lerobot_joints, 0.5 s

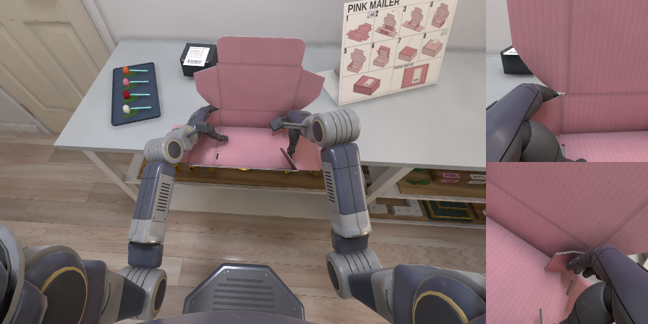R joints 5 21 -18 107 5 -85 15, 512 -106 47, 6 14 -99, 100 5 7, 88, tips 13 -3 125, 20 98 126, 4 100 125, -12 102 121, -28 101 104. L joints 8 9 -10 96 29 -44 17, 569 93 28, 35 -61 -71, -94 -23 -27, 68, tips 15 -6 124, 21 -89 125, 4 -89 125, -12 -90 122, -27 -91 108. Torso joints 476. Base. Camera 100 3 564, 53 3 -85, 5 -100 0
{"right_j1.pos": 5.0, "right_j2.pos": 20.6, "right_j3.pos": -18.3, "right_j4.pos": 106.6, "right_j5.pos": 5.0, "right_j6.pos": -84.7, "right_j7.pos": 15.2, "right_grip.pos": 92, "right_thumb_x.pos": 13.0, "right_thumb_y.pos": -3.5, "right_thumb_z.pos": 125.1, "right_index_x.pos": 20.0, "right_index_y.pos": 98.3, "right_index_z.pos": 126.5, "right_middle_x.pos": 4.2, "right_middle_y.pos": 100.4, "right_middle_z.pos": 125.5, "right_ring_x.pos": -12.4, "right_ring_y.pos": 101.6, "right_ring_z.pos": 121.1, "right_little_x.pos": -27.6, "right_little_y.pos": 100.9, "right_little_z.pos": 104.2, "left_j1.pos": 7.6, "left_j2.pos": 8.9, "left_j3.pos": -9.5, "left_j4.pos": 96.3, "left_j5.pos": 28.9, "left_j6.pos": -43.8, "left_j7.pos": 16.5, "left_grip.pos": 71, "left_thumb_x.pos": 15.0, "left_thumb_y.pos": -6.2, "left_thumb_z.pos": 124.0, "left_index_x.pos": 21.1, "left_index_y.pos": -89.1, "left_index_z.pos": 124.9, "left_middle_x.pos": 3.6, "left_middle_y.pos": -89.3, "left_middle_z.pos": 125.4, "left_ring_x.pos": -12.5, "left_ring_y.pos": -89.8, "left_ring_z.pos": 121.6, "left_little_x.pos": -27.0, "left_little_y.pos": -90.8, "left_little_z.pos": 108.4, "t1.pos": 476.5, "forward.pos": 0.0, "left.pos": 0.0, "turn_left.pos": 0.0}

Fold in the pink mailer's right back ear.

{"right_j1.pos": 11.1, "right_j2.pos": 19.3, "right_j3.pos": -14.8, "right_j4.pos": 108.2, "right_j5.pos": 10.1, "right_j6.pos": -85.6, "right_j7.pos": 6.2, "right_grip.pos": 91, "right_thumb_x.pos": 15.3, "right_thumb_y.pos": -3.9, "right_thumb_z.pos": 125.5, "right_index_x.pos": 20.4, "right_index_y.pos": 98.8, "right_index_z.pos": 126.2, "right_middle_x.pos": 4.0, "right_middle_y.pos": 100.2, "right_middle_z.pos": 125.5, "right_ring_x.pos": -12.4, "right_ring_y.pos": 102.1, "right_ring_z.pos": 120.9, "right_little_x.pos": -27.3, "right_little_y.pos": 101.0, "right_little_z.pos": 104.1, "left_j1.pos": 7.6, "left_j2.pos": 8.2, "left_j3.pos": -9.7, "left_j4.pos": 95.2, "left_j5.pos": 29.3, "left_j6.pos": -42.2, "left_j7.pos": 14.7, "left_grip.pos": 76, "left_thumb_x.pos": 1.3, "left_thumb_y.pos": -1.2, "left_thumb_z.pos": 122.6, "left_index_x.pos": 20.1, "left_index_y.pos": -89.1, "left_index_z.pos": 125.9, "left_middle_x.pos": 3.6, "left_middle_y.pos": -89.5, "left_middle_z.pos": 125.4, "left_ring_x.pos": -12.5, "left_ring_y.pos": -89.5, "left_ring_z.pos": 121.6, "left_little_x.pos": -27.9, "left_little_y.pos": -91.2, "left_little_z.pos": 108.8, "t1.pos": 475.9, "forward.pos": -0.1, "left.pos": 0.1, "turn_left.pos": 0.0}
